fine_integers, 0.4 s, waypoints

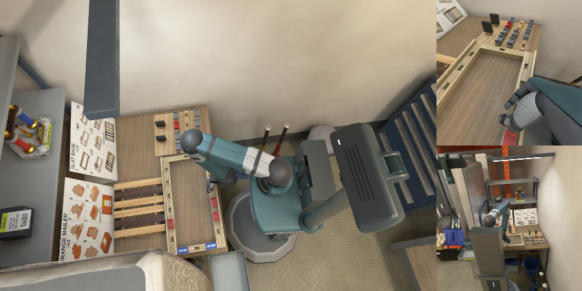R 350 -84 91, 49 44 -75, 1 -87 -50, 6, tips 15 32 124, 15 62 126, 6 43 75. Base. Camera 265 345 1640, 1 -41 -91, -100 5 -3
34998,-8375,9102,-25383,1633,-6765,577,1489,3192,12414,1524,6195,12582,644,4344,7483,0,0,0

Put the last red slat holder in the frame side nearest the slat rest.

41045,-23474,9179,-27220,820,-7625,554,1518,3131,12439,1467,6229,12563,643,4345,7472,1,0,4
